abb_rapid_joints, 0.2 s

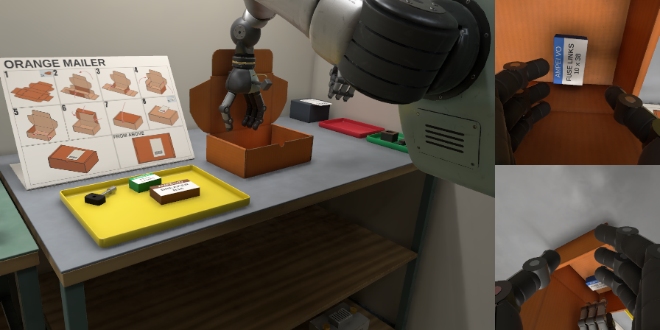R joints 125 36 -115 99 -71 22 -5, 585 -180 193, 16 13 -98, -92 37 -10, 32, tips 0 -26 145, 23 24 147, 0 24 147, -23 24 147. L joints 112 5 -124 62 -73 33 64, 653 90 108, 1 2 -100, -15 99 2, 52, tips 0 36 145, 23 -34 146, 0 -34 146, -23 -34 146. Torso joints 681. Base. Camera -260 649 367, 79 -51 -33, -53 -85 5
T_ROB_R: MoveAbsJ [125.2,36.2,-114.7,98.8,-71.1,22.4,-5.4], vmax, fine, tool0;
T_ROB_R: g_MoveTo 31.7;
T_ROB_R: Set_thumb [0.0,-25.7,145.0];
T_ROB_R: Set_index [23.0,24.2,147.0];
T_ROB_R: Set_middle [0.0,23.8,146.8];
T_ROB_R: Set_ring [-23.0,23.8,146.9];
T_ROB_L: MoveAbsJ [112.1,5.1,-123.7,61.7,-72.9,33.1,63.5], vmax, fine, tool0;
T_ROB_L: g_MoveTo 51.6;
T_ROB_L: Set_thumb [0.0,35.6,144.9];
T_ROB_L: Set_index [23.0,-33.9,146.4];
T_ROB_L: Set_middle [0.0,-33.7,146.3];
T_ROB_L: Set_ring [-23.0,-33.7,146.3];
Set_torso [680.6];
Set_base [0.0,0.0,0.0];

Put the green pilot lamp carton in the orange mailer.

T_ROB_R: MoveAbsJ [125.2,36.2,-114.7,98.7,-71.1,22.4,-5.4], vmax, fine, tool0;
T_ROB_R: Set_thumb [0.0,-25.8,145.0];
T_ROB_R: Set_index [23.0,24.3,147.0];
T_ROB_R: Set_middle [0.0,23.9,146.8];
T_ROB_R: Set_ring [-23.0,23.9,146.9];
T_ROB_L: MoveAbsJ [114.8,11.9,-123.7,69.7,-72.9,32.0,64.2], vmax, fine, tool0;
T_ROB_L: g_MoveTo 52.3;
T_ROB_L: Set_thumb [0.0,35.5,145.0];
T_ROB_L: Set_index [23.0,-33.8,146.4];
T_ROB_L: Set_middle [0.0,-34.2,146.4];
T_ROB_L: Set_ring [-23.0,-34.5,146.4];
Set_base [0.0,-0.1,0.0];
